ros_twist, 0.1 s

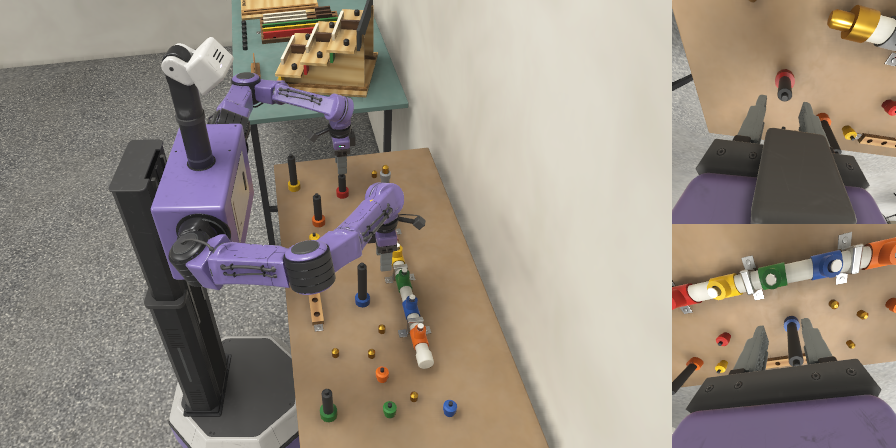R 492 -63 955, 1 0 -100, 15 -99 0, 48. L 373 376 926, 0 0 -100, 15 -99 0, 48. Base. Camera 435 -1176 2146, -4 72 -69, 100 2 -4

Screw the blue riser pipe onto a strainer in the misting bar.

right_twist: {linear: {x: -0.121, y: -0.029, z: 0.082}, angular: {x: 0.00, y: 0.00, z: 0.00}}
right_gripper: {position: 0.048}
left_twist: {linear: {x: 0.000, y: 0.000, z: 0.000}, angular: {x: 0.00, y: 0.00, z: 0.00}}
left_gripper: {position: 0.048}
cmd_vel: {linear: {x: 0.000, y: 0.000}, angular: {z: 0.00}}
